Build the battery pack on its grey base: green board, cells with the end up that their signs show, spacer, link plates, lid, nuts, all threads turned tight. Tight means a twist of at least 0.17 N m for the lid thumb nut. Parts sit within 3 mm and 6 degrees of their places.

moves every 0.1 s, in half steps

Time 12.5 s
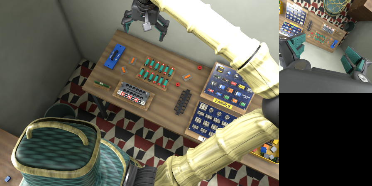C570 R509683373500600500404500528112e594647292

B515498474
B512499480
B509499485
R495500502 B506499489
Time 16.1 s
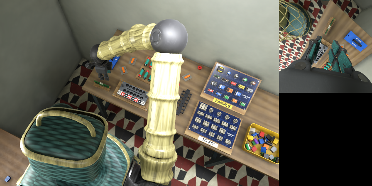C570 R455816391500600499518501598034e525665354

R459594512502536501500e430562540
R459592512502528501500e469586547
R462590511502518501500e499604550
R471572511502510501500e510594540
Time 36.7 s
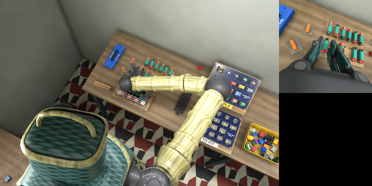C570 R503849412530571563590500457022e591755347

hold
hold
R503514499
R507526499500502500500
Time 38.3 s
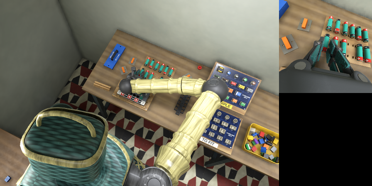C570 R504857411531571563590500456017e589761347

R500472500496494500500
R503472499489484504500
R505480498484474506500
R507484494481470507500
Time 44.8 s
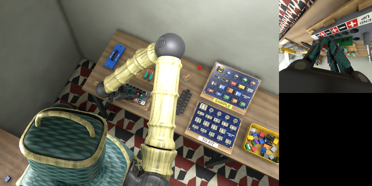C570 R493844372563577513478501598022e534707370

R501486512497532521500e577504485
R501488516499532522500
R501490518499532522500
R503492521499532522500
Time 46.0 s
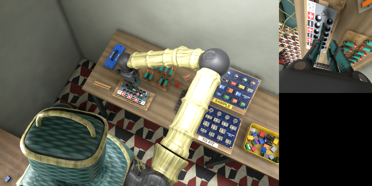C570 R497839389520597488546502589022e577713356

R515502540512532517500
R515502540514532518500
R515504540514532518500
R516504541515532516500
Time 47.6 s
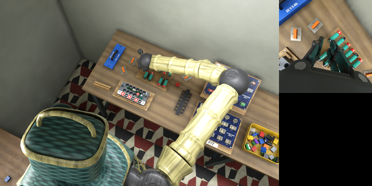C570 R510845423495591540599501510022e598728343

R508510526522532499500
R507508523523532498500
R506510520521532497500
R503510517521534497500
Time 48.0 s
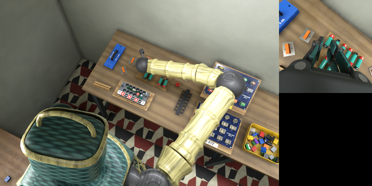C570 R512847429507584554599501487022e597738344

R502510514522534495500
R499510511521532492500
R499508506519530491500
R498506504517524492500
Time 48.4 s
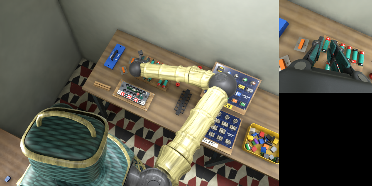C570 R512849431524575562593500463022e592747348

R499504502511516494500
R498500499506508496500
R498500499
hold
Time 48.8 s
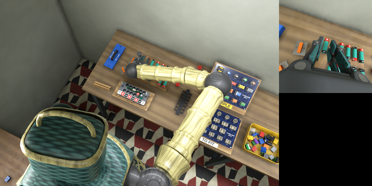C570 R512849431531570564590500456022e589750349

hold
R505514498
R508526497
R508530497500502500500
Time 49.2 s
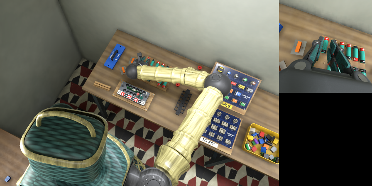C570 R513852431531571564590500456022e589751349

R504524497
R501520498
R500516500
R500510500
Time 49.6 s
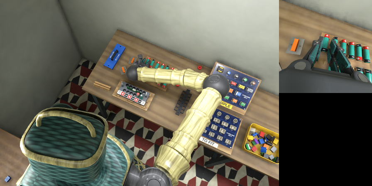C570 R514856431532570564590500456022e588754349

hold
hold
R500500500498500499478
hold
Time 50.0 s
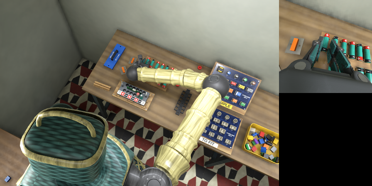C570 R514857431532571563590500456019e588755349

hold
hold
R498492499499498502500
R500478500499496502500
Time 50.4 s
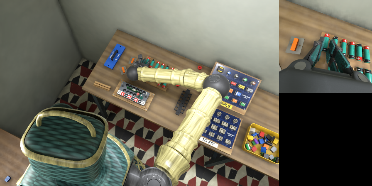C570 R514857431531571563590500456017e589754349

R502470501495490502500
R504474497487480505500
R503476495481472507500
R502478492479468508500
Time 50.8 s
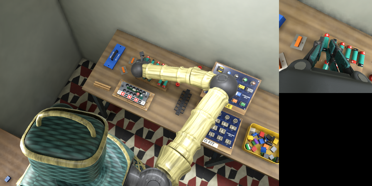C570 R514851430518578560596499471017e594746346

R501476489480468506500
R500476487478468505500
R497476483477466502500
R493474481477466502500
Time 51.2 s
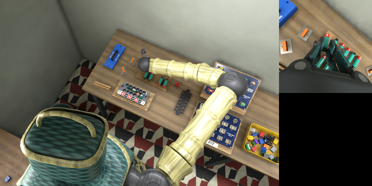C570 R514846427503587549600499496017e599734343

R492474479478468501500e505450494
R491474476478468499500e499448497
R490474473478468499500e493448501
R488474473478468496500e489452504
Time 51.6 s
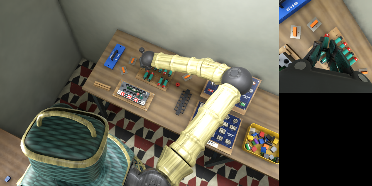C570 R512841422494593536599500517017e599723342

R486478469477468493500
R483476470478468494500
R482478467479468493500
R483478466480468491500
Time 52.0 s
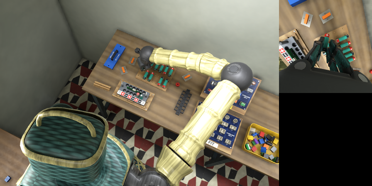C570 R509835415492598518591500542017e596715343

R479478464478468490500
R477480463479466488500
R477482463482466487500
R477482463483468485500
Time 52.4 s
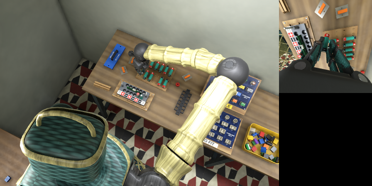C570 R504831407498600503577500563017e591711346

R477484463483468485500
R478486461483468483500
R478488461486468482500
R477490460486468482500
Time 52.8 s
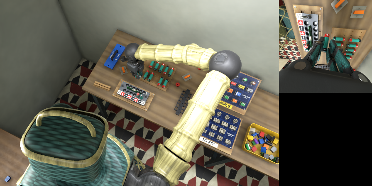C570 R500829400509599494562499578017e583707351

R477492460486468482500
R477494463489468482500
R479496464490468480500e449488525
R479498464490468480500
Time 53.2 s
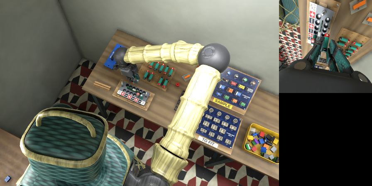C570 R495827390527596489539500592017e572703357

R481502465492468479500
R483504466494468480500
R484508468494470480500
R486510469497470479500
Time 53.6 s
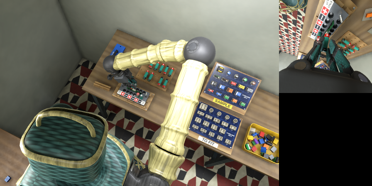C570 R492829383543590493516500599017e558701362

R488512473497468479500
R489516475499468478500
R491520476501468478500
R495524478501468478500
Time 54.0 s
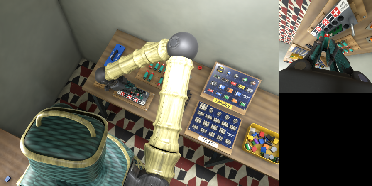C570 R490833378558582505492500600017e543700366

R498528481501468478500
R500532487503470479500
R501530489504472482500
R501522494503480488500
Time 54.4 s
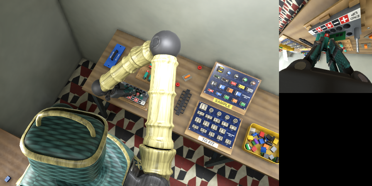C570 R490839375565573519472500596017e527703370

R502512496503488493500
hold
hold
R500500500
hold
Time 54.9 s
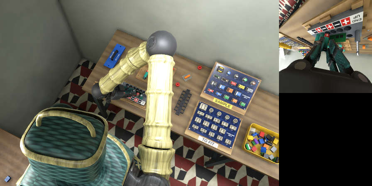C570 R490841375567571523467500594017e524704370

R502504501
R504510500502500501500
R503516499504498502500e507518503
R500520500e515530505
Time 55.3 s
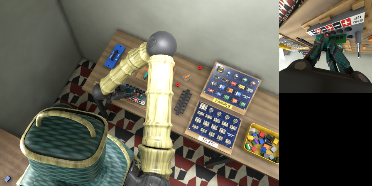C570 R491843375566571525467498594017e524706371

R500522500e528544506
R500526500e523548507
R501524498e509534504
hold
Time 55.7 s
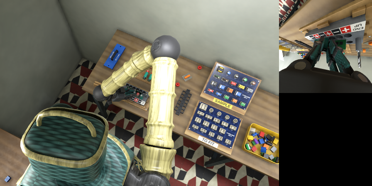C570 R491848375566571525466498594017e528714372

R498502499500500500500
hold
hold
R500502500499500502510
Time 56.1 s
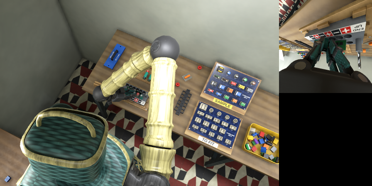C570 R491848375566570525466498594017e528714372

R500502500500500500505
hold
hold
R496492500499500502500
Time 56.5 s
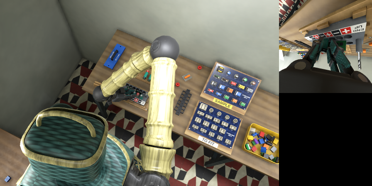C570 R491848375567570525466498594022e528715372

R490478498497498505500
R488466497497494512500
R494464499493488521500
R500464509487484527500
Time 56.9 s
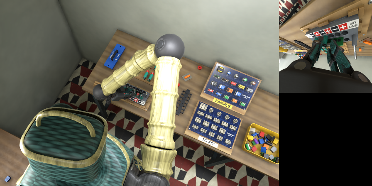C570 R489842375559577526462498593022e534708370

R506470516486482531500
R511476523486482531500
R519482531484482530500
R523488535482482529500
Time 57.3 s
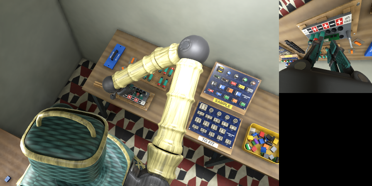C570 R490837378540589524452498588022e556701363

R527494541482482529500
R532500546480482528500
R537504548481482526500e593520457
R538508551481482526500e587532459
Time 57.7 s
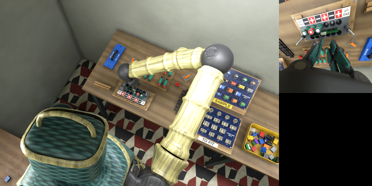C570 R497836389515598513440499580022e576702354

R539512553479482526500e576542465
R537516553477482525500e564550470
R537518553476482524500e556562475
R538520551476482524500
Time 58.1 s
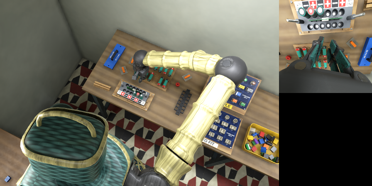C570 R506839400496600497430499571022e591713347

R536520550476480522500
R534522546476480522500
R530522545475482519500
R528524539474482519500
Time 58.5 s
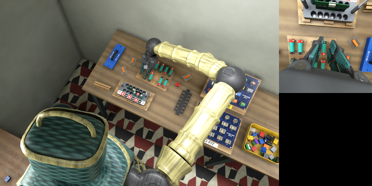C570 R514844411481595477421499561022e595730346

R523522535475480517500
R520522529473480516500
R514518522474482514500
R508516515476484513500
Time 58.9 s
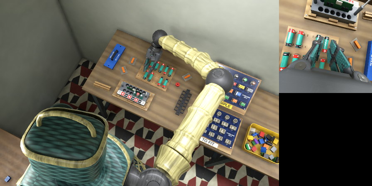C570 R518848417474585455413500549022e588744351

R504510506482488509500
R500506500489492504500
R499502502
R500500500500500500500
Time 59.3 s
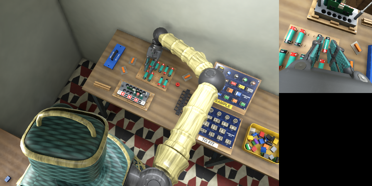C570 R519850418474580446410500544022e582749354

R500500500
hold
R497506501
R491518505
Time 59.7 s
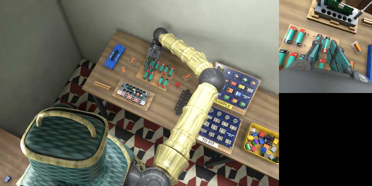C570 R519850418473580446410500544022e582750354

R489526504
R492526503
R496522503
R499520502
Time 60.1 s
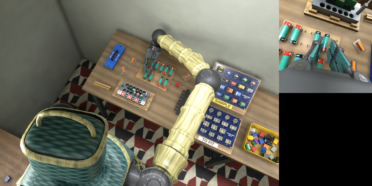C570 R517856419473580446410500544022e580753355

R500514500
hold
hold
R499500497500500500478
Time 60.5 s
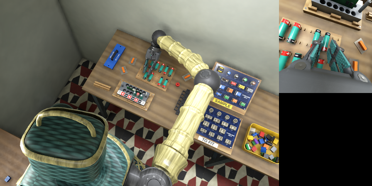C570 R517857419473580446410500544022e579755355

hold
hold
hold
R500498500
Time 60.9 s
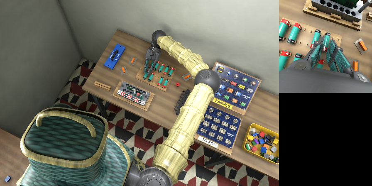C570 R517857419473580446410500544017e579755355

R500486500503500499500
R498472499506502496500
R496468494515508492500
R493472486521514488500
